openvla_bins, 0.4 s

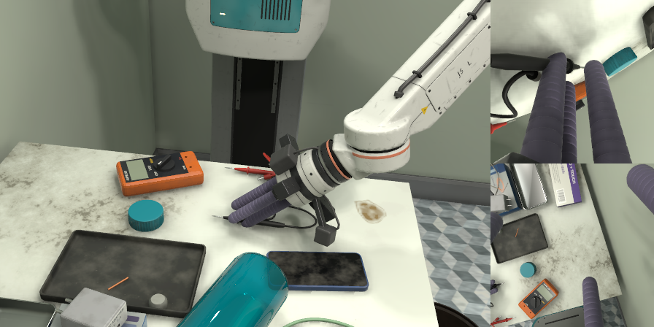R -365 -247 627, -20 98 -1, -89 -18 -42, 116. L -7 79 874, -77 47 43, -42 14 -90, 21. Camera 579, 5 -82 -57

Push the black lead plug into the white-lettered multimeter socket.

128 128 128 128 128 128 255 129 128 128 127 128 128 20
